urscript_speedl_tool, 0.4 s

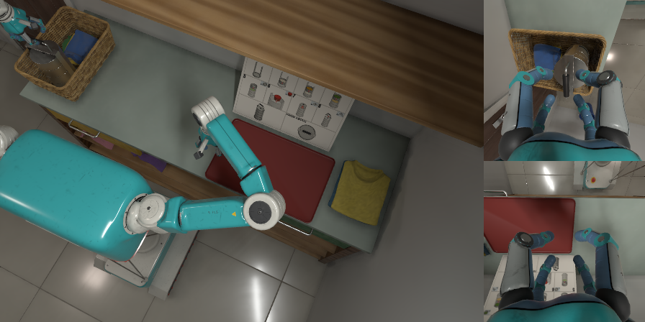R -92 1061 447, 0 100 1, -35 -1 94, 47, tips 0 -30 123, 30 0 123, 0 30 124, -30 0 123. L -715 1004 828, 9 97 21, 40 16 -90, 49, tips 0 31 123, 32 0 123, 0 -31 123, -31 0 123. Base. Camera 1330, 0 94 34, 100 0 0

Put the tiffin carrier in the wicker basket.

speedl(in_tool([0.000, 0.000, 0.000, 0.00, 0.00, 0.00]), a=5) # right
rq_move(160) # right
set_thumb([0.000, 0.000, 0.000]) # right
set_index([0.000, 0.000, 0.000]) # right
set_middle([0.000, 0.000, 0.000]) # right
set_ring([0.000, 0.000, 0.000]) # right
speedl(in_tool([0.014, 0.013, -0.013, 0.01, 0.03, 0.00]), a=5) # left
rq_move(155) # left
set_thumb([0.000, 0.000, 0.000]) # left
set_index([0.000, 0.000, 0.000]) # left
set_middle([0.000, 0.000, 0.000]) # left
set_ring([0.000, 0.000, 0.000]) # left
set_base([0.000, 0.000, 0.000])
